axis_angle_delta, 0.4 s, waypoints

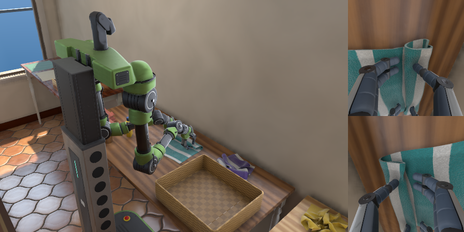R 553 -78 836, 31 0 -95, -95 0 -31, 29, tips 0 -24 146, 12 22 147, -12 22 147. L 539 84 835, 31 0 -95, 95 0 31, 28, tips 0 23 145, 12 -22 146, -12 -22 146. Base. Camera -564 -1196 1920, 57 66 -48, 76 -65 1

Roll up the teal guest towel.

right position: -0.3 0.1 0.0; rotation: 0.03 1.00 0.00 3.3; gripper: 2.9; thumb: 0.0 0.0 0.0; index: 0.0 0.0 0.0; middle: 0.0 0.0 0.0
left position: -0.3 -0.1 0.0; rotation: -0.04 0.99 -0.15 3.3; gripper: 2.9; thumb: 0.0 0.1 0.0; index: 0.0 -0.1 0.0; middle: 0.0 -0.1 0.0
base: 0.0 0.0 0.0
